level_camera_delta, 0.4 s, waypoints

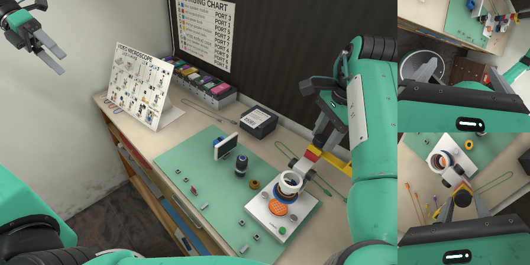R 297 379 376, -3 100 2, -9 -3 100, 43. L -384 245 552, 61 76 -22, 57 -62 -54, 110. Camera 651, -2 68 73, 100 3 0

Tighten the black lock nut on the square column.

R499499501500405498485 L500500500500500500500
